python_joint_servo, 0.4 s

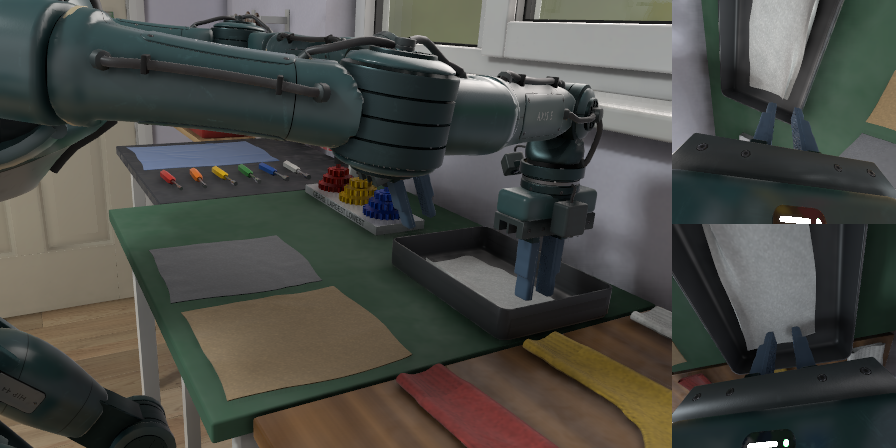R joints 83 24 -87 52 84 -87 -66, 611 -217 36, -1 -2 -100, 100 7 -1, 23. L joints 86 1 -88 76 64 -87 -11, 532 -65 89, 36 3 -93, -93 -6 -36, 23. Torso joints 268. Base. Camera 130 -728 327, 37 87 -32, 92 -38 3
right.servo_j([1.442, 0.419, -1.515, 0.909, 1.464, -1.516, -1.152])
right.gripper.move(0.023)
left.servo_j([1.495, 0.017, -1.535, 1.326, 1.125, -1.515, -0.193])
left.gripper.move(0.023)
torso.move(0.268)
base.move(0.000, 0.000, 0.000)

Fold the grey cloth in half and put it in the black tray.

right.servo_j([1.500, 0.482, -1.479, 1.105, 1.480, -1.620, -1.016])
left.servo_j([1.473, 0.142, -1.502, 1.535, 1.184, -1.583, -0.130])
